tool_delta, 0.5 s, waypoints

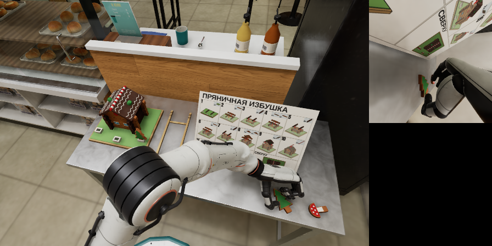R 303 812 220, 29 70 -66, 92 -1 39, 28, tips 23 32 155, 23 101 156, 9 62 105, -14 57 93, -31 55 85. Base. Camera 837, -7 80 60, 100 9 0

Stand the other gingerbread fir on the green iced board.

R513499514501500499501t500500500i500499500m500500500r500500500l500500500 B500500500
